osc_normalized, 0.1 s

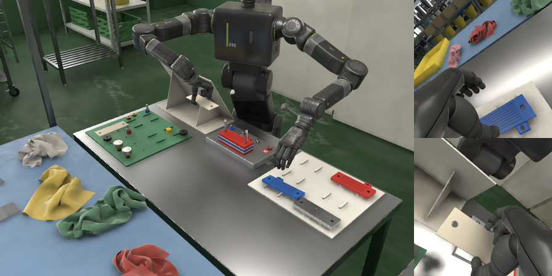R 348 -70 204, 0 1 -100, -91 43 0, 34, tips 16 14 115, 16 80 115, 7 45 62, -10 43 56, -22 42 51. L 534 353 128, 16 -7 -98, -94 30 -17, 71, tips 15 -4 124, 21 -90 126, 4 -89 126, -13 -90 122, -27 -88 109. Base. Camera 1728 621 968, -77 -37 -52, -43 90 -2

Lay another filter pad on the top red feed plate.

[0.010, 0.148, -0.014, 0.000, 0.000, 0.000, 0.61, 0.000, 0.000, 0.000, 0.000, 0.000, 0.000, 0.000, 0.000, 0.000, 0.000, 0.000, 0.000, 0.000, 0.000, 0.000, 0.015, 0.015, -0.064, 0.000, 0.000, 0.000, -0.47, 0.000, 0.000, 0.000, 0.000, 0.000, 0.000, 0.000, 0.000, 0.000, 0.000, 0.000, 0.000, 0.000, 0.000, 0.000, 0.000, 0.000, 0.000]
